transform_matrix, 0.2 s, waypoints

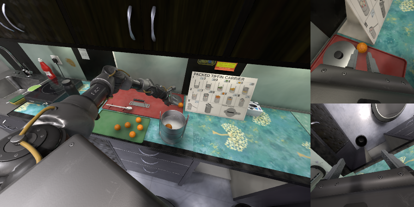R 356 -523 327, 0 0 -100, 0 100 0, 110. L 738 249 66, 55 -50 -67, -80 -55 -24, 26. Base. Head 33 44. Camera 120 45 663, 60 39 -70, 54 -84 0
right matrix: -1.000 0.000 0.000 0.356 0.000 1.000 0.000 -0.523 0.000 0.000 -1.000 0.327; gripper: 0.110
left matrix: 0.252 -0.798 0.548 0.738 -0.665 -0.554 -0.501 0.249 0.703 -0.238 -0.670 0.066; gripper: 0.026
base: 0.000 0.000 0.000
head: 0.570 0.768

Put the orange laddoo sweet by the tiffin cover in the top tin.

right matrix: -1.000 0.000 0.000 0.355 0.000 1.000 0.000 -0.524 0.000 0.000 -1.000 0.327
left matrix: 0.234 -0.809 0.540 0.741 -0.665 -0.538 -0.517 0.249 0.709 -0.238 -0.664 0.061
